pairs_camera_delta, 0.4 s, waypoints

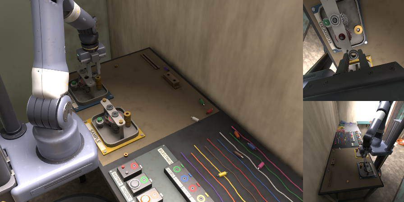R -246 -122 1316, 0 75 66, 85 -35 40, 27. Base. Camera 939, 1 -75 -67

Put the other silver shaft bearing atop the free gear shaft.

position x=-44 y=-13 z=+29 rotation rx=+0.6 ry=-0.5 rz=+0.5 grip=-25 | base forward=+1 left=+0 turn_left=+0.0
